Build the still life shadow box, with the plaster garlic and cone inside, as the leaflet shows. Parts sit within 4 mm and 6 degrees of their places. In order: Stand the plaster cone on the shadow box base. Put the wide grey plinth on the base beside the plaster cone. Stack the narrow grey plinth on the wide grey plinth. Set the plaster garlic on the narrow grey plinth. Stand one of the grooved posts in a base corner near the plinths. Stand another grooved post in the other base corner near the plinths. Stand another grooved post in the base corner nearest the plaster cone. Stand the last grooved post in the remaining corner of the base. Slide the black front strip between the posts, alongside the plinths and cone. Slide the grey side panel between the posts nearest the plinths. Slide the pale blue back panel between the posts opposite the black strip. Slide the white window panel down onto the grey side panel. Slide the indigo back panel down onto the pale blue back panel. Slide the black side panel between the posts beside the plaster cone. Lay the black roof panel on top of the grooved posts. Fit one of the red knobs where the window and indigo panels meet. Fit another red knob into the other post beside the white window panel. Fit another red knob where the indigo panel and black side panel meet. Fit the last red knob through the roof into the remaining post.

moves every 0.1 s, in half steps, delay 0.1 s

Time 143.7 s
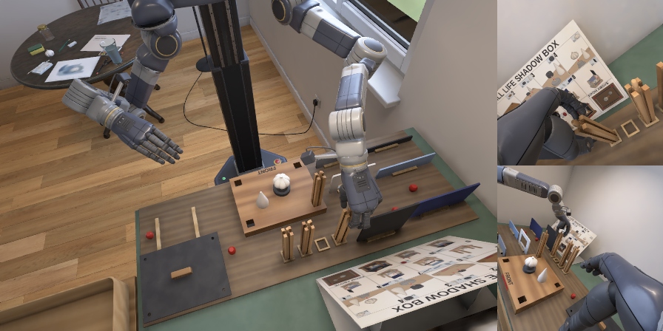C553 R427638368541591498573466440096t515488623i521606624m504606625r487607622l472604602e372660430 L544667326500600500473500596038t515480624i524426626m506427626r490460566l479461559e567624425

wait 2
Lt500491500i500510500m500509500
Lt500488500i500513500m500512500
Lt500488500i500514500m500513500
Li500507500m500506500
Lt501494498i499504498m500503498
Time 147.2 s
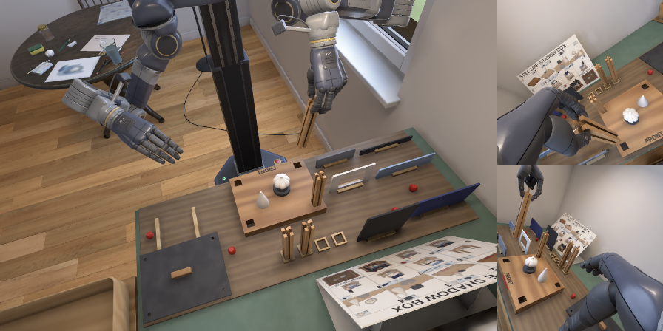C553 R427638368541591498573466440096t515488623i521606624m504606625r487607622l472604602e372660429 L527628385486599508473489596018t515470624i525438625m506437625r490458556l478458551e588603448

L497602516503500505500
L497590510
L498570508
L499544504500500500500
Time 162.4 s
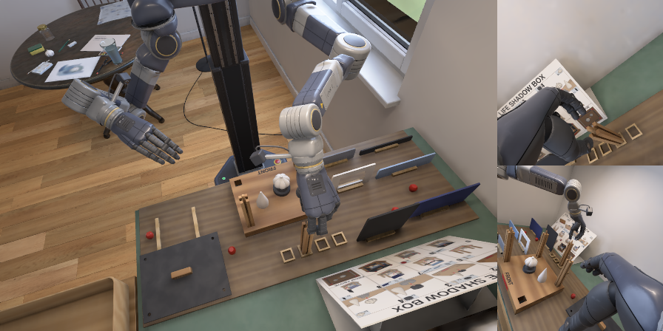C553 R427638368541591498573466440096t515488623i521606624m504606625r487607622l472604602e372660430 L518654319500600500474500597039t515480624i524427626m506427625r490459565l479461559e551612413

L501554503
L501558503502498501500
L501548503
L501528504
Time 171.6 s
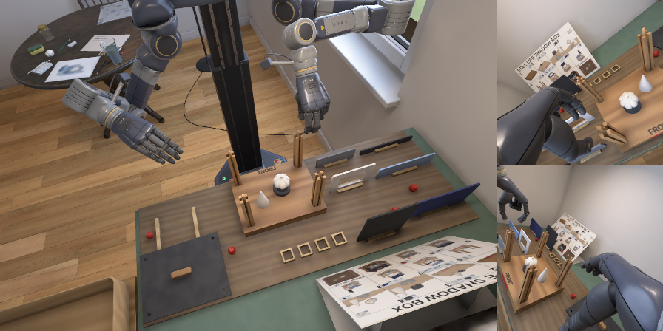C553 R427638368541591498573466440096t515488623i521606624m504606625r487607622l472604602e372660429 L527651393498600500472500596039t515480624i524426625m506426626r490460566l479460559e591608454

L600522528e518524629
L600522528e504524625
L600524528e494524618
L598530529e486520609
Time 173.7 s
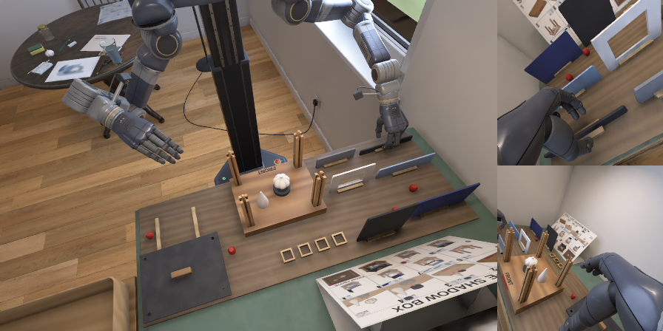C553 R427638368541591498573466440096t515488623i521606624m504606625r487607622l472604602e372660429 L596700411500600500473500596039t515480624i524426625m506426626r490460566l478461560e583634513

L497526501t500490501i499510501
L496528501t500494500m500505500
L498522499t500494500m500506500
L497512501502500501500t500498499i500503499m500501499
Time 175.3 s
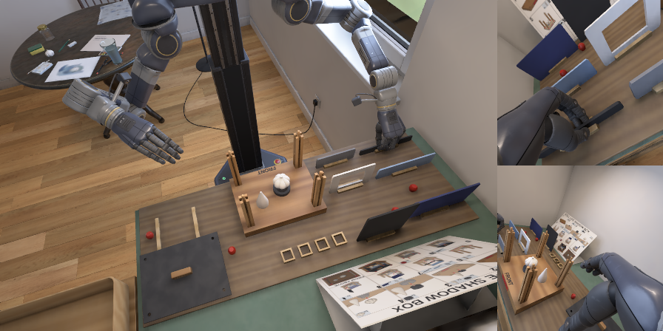C553 R427638368541591498573466440096t515488623i521606624m504606625r487607622l472604602e372660429 L596706411500600501473499596004t515463624i524445625m506443625r490460567l478461559e582637511

Lt500501500i500499500m500504500
Lt500497499i500502499m500500499r500500499
Lt501491497i499505498m500502498r500500498l501500499
Lt501486496i499507498m500504497r500500497l501500497
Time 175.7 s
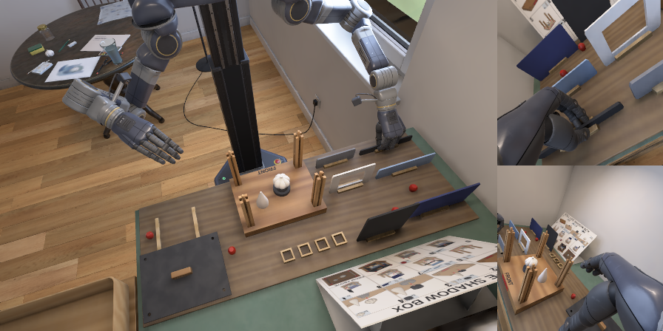C553 R427638368541591498573466440096t515488623i521606624m504606625r487607622l472604602e372660429 L596706411500600501473499596004t515464624i524445625m506446626r490460566l478461559e582637511

Lt501487496m500505498r500500497
Li499507498r500500497
L499496502t501489496m500506497r500500497l501500498
L499488502r500500497l501499498
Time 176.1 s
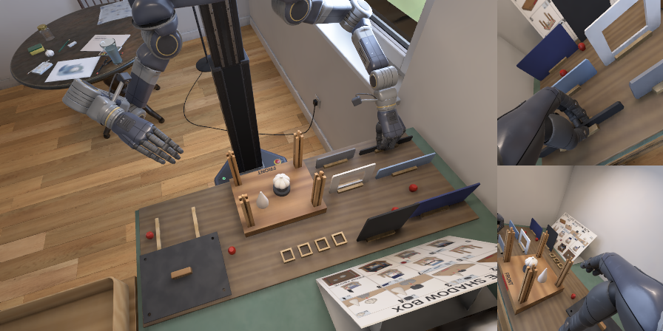C553 R427638368541591498573466440096t515488623i521606624m504606625r487607622l472604602e372660429 L596706411500600501473499596001t515461624i524446625m506445625r490460563l479461557e582637511

L499464502r500500497l500499498
L497438501r500500497l500500498
L494416500m499505498l500500498e517454507
L490400499r500499497l500499498e519446506
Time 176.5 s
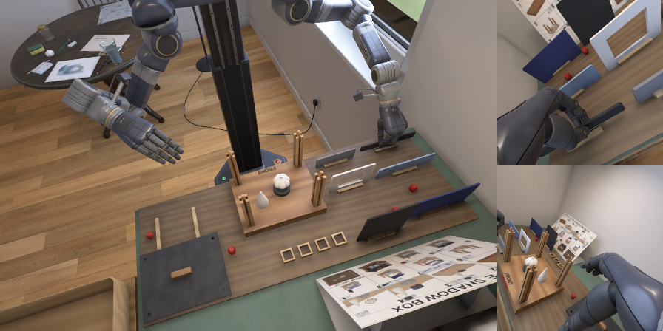C553 R427638368541591498573466440096t515488623i521606624m504606625r487607622l472604602e372660429 L596699411500600501473499596000t515461624i524446625m507445625r490460560l479460554e583634513

L484394497500500500500e518446504
L476394497e516450497
L464396493t502489496r500499499l500499499e516448495
L453400489e518448483
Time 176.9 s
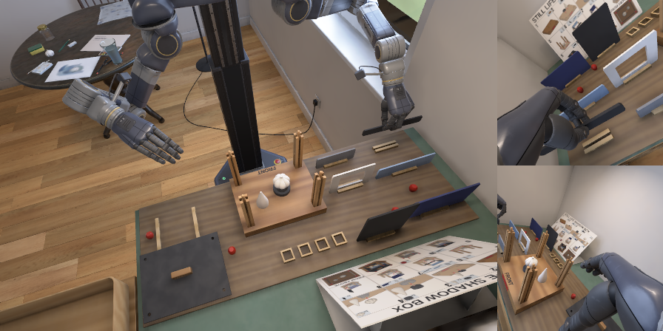C553 R427638368541591498573466440096t515488623i521606624m504606625r487607622l472604602e372660429 L593676410500600501473499596001t515461624i524446625m506445625r490459557l479459552e586623513

L442408486e520448477
L431416485r499498499e520450471
L422426482e521454460
Re501498503 L412438479e520456443
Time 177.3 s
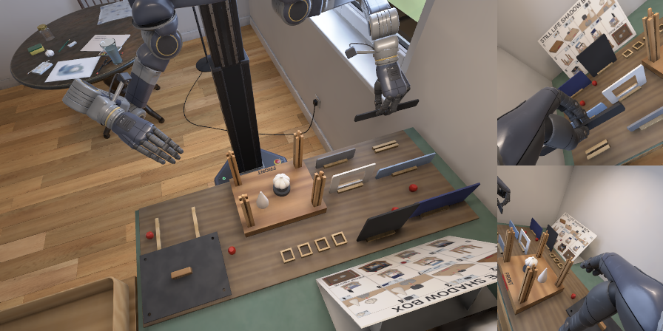C553 R427638368541591498573466440096t515488623i521606624m504606625r487607622l472604602e372660429 L580656407500600501473499596001t515461624i524446625m506445625r490458556l478458551e590611509

L404452478500500500500e520458429
L400462477e518456418
L397472476e513456406
L395482475e505460390
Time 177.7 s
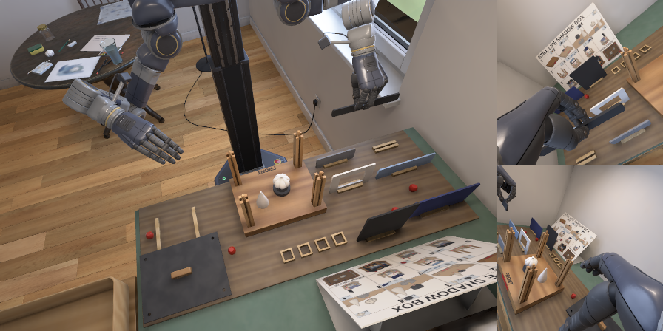C553 R427638368541591498573466440096t515488623i521606624m504606625r487607622l472604602e372660429 L560645402500600501473499596001t515461624i524446625m506445625r490457556l478458551e594601494

L393488474e496464379
L393492474e487486368
L393496474e473504359
L393498474
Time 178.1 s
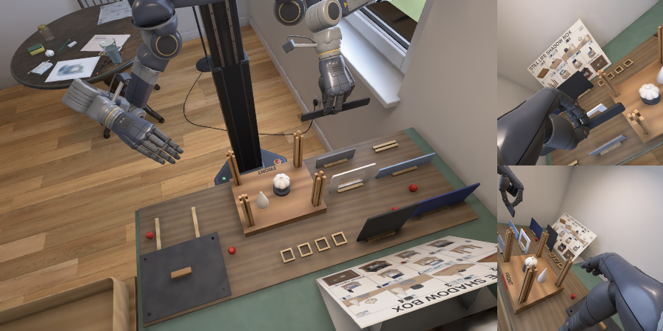C553 R427638368541591498573466440096t515488623i521606624m504606625r487607622l472604602e372660429 L537642396500600501473499596001t515461624i524446625m506445625r490457556l478458551e594594468

L392498476
L392496476
L392498476e417476392
L394502477e411478405
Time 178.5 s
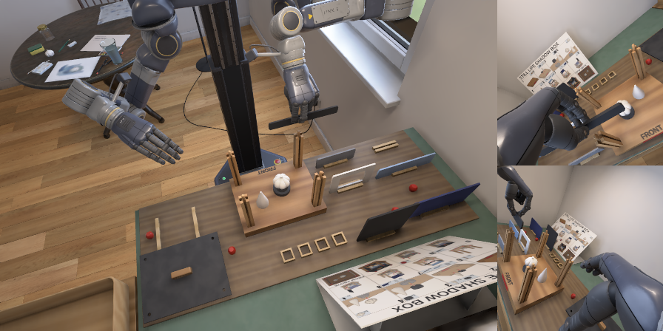C553 R427638368541591498573466440096t515488623i521606624m504606625r487607622l472604602e372660429 L513642390500600501473499596001t515461624i524446625m506445625r490457556l478458551e581592439

L398510478e408482418
L407522481497500501500e414494433
L439534487e442512457
L472540495e469518478
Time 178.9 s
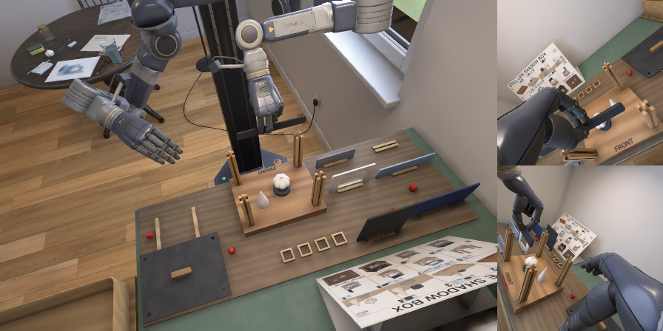C553 R427639368541591498573466440096t515488623i521606624m504606625r487607622l472604602e372660430 L491644384500600500473500596001t515461624i524446625m506445625r490457556l478458551e561588420

L493526502
Li498507497
L501500503
hold
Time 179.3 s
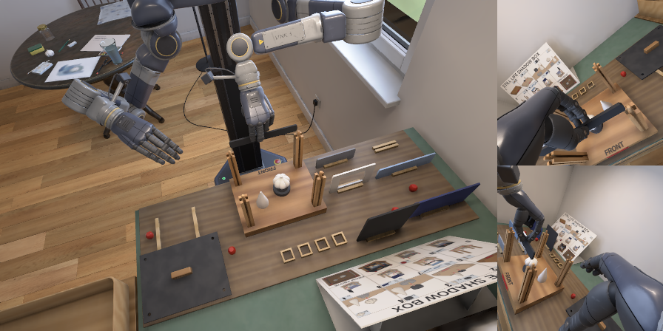C553 R427638368541591498573466440096t515488623i521606624m504606625r487607622l472604602e372660429 L487650383500600500473500596000t515461624i524446625m506445625r490457556l478458551e557591417

hold
L503504503496496499500
L503512505492494498500
L503522505494496498500
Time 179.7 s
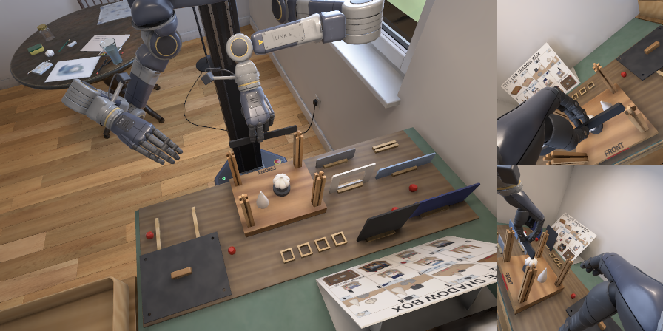C553 R427639368541591498573466440096t515488623i521606624m504606625r487607622l472604602e372660429 L487650383500600499472501596000t515461624i524447625m506445625r490457556l478458551e557591417

L501528504
L501520503
hold
hold
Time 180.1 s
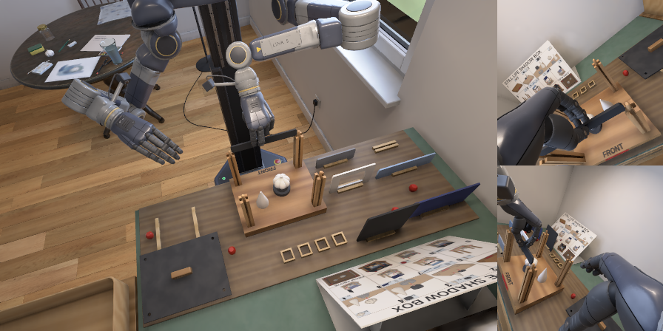C553 R427639368541591498573466440096t515488623i521606624m504606625r487607622l472604602e372660429 L487655383501600496470504595000t515461624i524447625m506445625r490457556l478458551e556594416

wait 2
L503498505500498500500
L503500505500496500500
hold
L501504503
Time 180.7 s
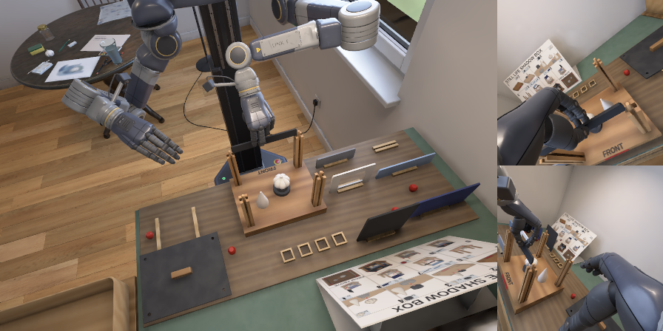C553 R427639368541591498573466440096t515488623i521606624m504606625r487607622l472604602e372660429 L487656383501600497468504595000t515461624i524447625m506445625r490457556l478458551e555594415

L501508503
L501512503
L501514503
L501516504
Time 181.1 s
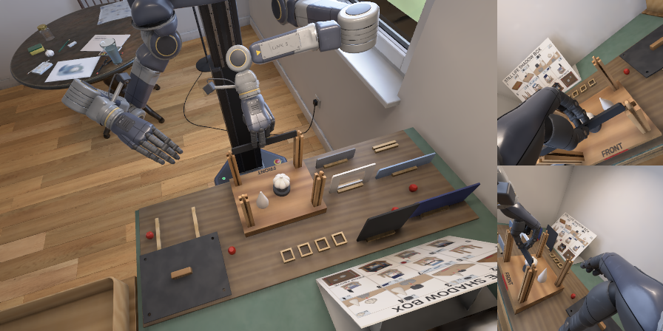C553 R427639368541591498573466440096t515488623i521606624m504606625r487607622l472604602e372660429 L487658383501600497468504595000t515461624i524447625m506445625r490457556l478458551e555595415

hold
hold
hold
hold
L503524503t503489497m499506497e503506499
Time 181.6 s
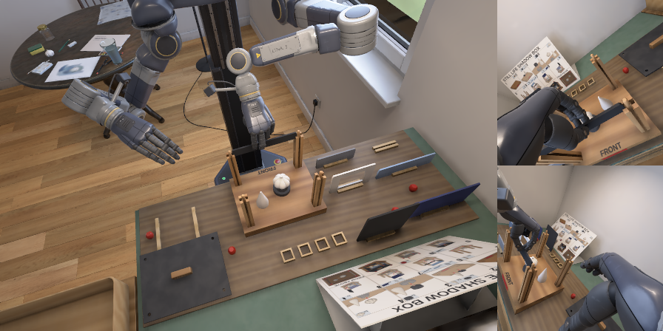C553 R427639368541591498573466440096t515488623i521606624m504606625r487607622l472604602e372660429 L487660384501600497468504595000t515461624i524447625m506445625r490457556l478458551e555596415

L504550501502500501500e495520496
L502560501e495534494
L501562503e494536494
L501562503e497534495
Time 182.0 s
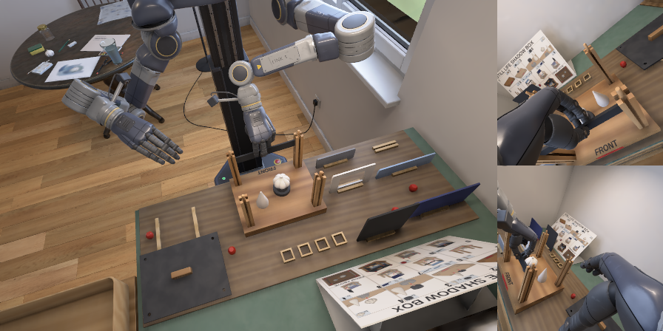C553 R427638368541591498573466440096t515488623i521606624m504606625r487607622l472604602e372660429 L487670383501600498468502595001t516462624i524447625m506445625r490457556l478458551e554600414

Re501498498 L501562503e495534496
L501562503e497534497
L501562503e492536498
L501562503499502502500e492536499
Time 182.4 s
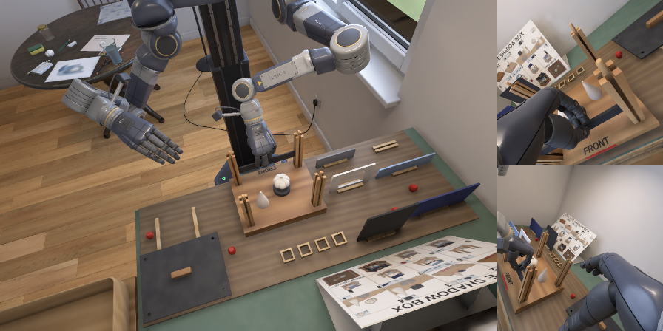C553 R427639368541591498573466440096t515488623i521606624m504606625r487607622l472604602e372660429 L487684383501600498468502595001t516462624i524447625m506445625r490457556l478458551e553608413

L501558503e494532500
L503544503e494526500
L501530503
L501516503
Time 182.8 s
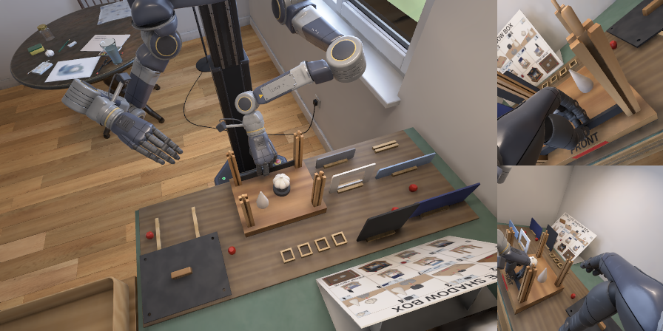C553 R427639368541591498573466440096t515488623i521606624m504606625r487607622l472604602e372660429 L487696383500600498469502595001t516462624i524447625m506446625r490457556l478458551e551615413

hold
hold
hold
L501500503t502491497i498505498m500504498
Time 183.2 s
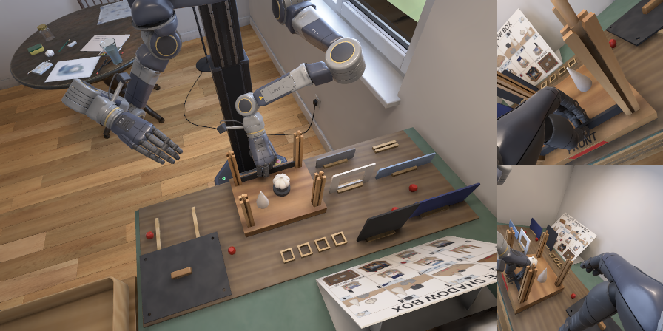C553 R427638368541591498573466440096t515488623i521606624m504606625r487607622l472604602e372660429 L487697383500600497469503595000t516462624i524447625m506446625r490457556l478458551e551616413

L501498503t501497499i499502499m500501499
Lt500501500i500499500m500499500
L501492503t500502500i501498500m500498500
L503468503t500503500i501497500m500497500
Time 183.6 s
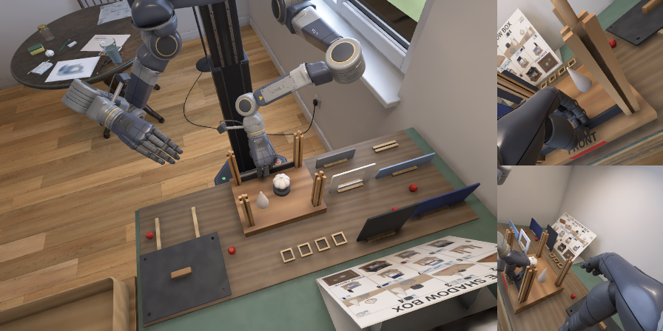C553 R427639368541591498573466440096t515488623i521606624m504606625r487607622l472604602e372660429 L487697383500600498469502595003t515463625i524445625m506444625r490457556l478458551e551616413

L503438503t500504500i500496500m500496500e510462501
L505412504t500506500i500492500m500494500r500502504l501502502e518446504
Re501500498 L509396505t500505500m500494500r500501503l500501503e522440509
L519392506r500502507l501502506e534436517
